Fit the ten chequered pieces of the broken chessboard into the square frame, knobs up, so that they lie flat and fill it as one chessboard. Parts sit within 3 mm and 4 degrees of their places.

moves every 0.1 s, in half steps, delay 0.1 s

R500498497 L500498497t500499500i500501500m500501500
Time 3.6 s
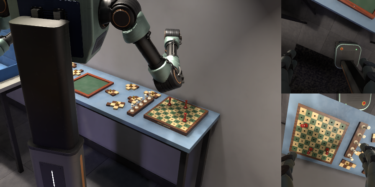C528 R543662592500600500402500522126t500425646i512574647m488574647e534625516 L364659616500600500598500478126t500575645i512426647m488426647e327621549

L503502503t500491500i500509500m500509500
L509508508500498500500t500488500i500512500m500512500
L520518519500486500500t500489500i500511500m500511500
L532530534500472500500t500492500i500511500m500511500
L549546551500452500500t500493500i500511500m500511500
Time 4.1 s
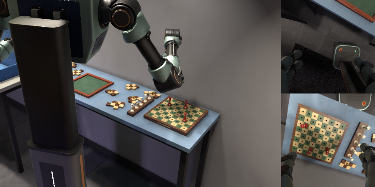C528 R543662592500600500402500522126t500425646i512574647m488574647e534625516 L367662619500600500599500484107t500562646i512439647m488439647e332624550

L564558564502432501500t500494500i500511500m500511500
L573566571502418501500t500494500i500511500m500511500
L575570575502414501500t500494500i500511500m500511500
L574572577503414500500t500493500i500511500m500511500
L572570576503414500500t500492500i500511500m500511500
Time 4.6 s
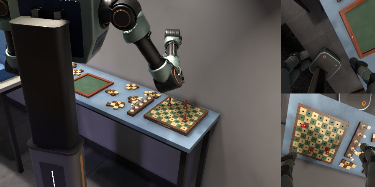C528 R543662592500600500402500522126t500425646i512574647m488574647e534625516 L384679637500600499588500547080t500553646i512456647m488456647e363634559

L562560567502426501500t500491500i500512500m500512500
L552550556502442501500t500491500i500512500m500512500
L536534541504464501500t500491500i500512500m500512500
L522522526504482501500t500490500i500513500m500513500
L511510512503494500500t500488500i500513500m500513500
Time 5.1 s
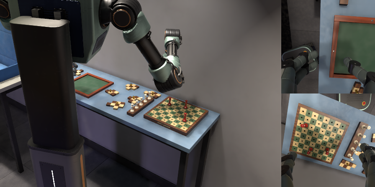C528 R543662593500600500402500522126t500425646i512574647m488574647e534625516 L398692652500600500555500584050t500540646i512473647m488473647e381629573

Lt500488500i500506500m500506500
Lt500487499i500506499m500506499
R498498499 Lt500486499
Lt500496499i500505499m500505499
Lt500489496i500511497m500511497
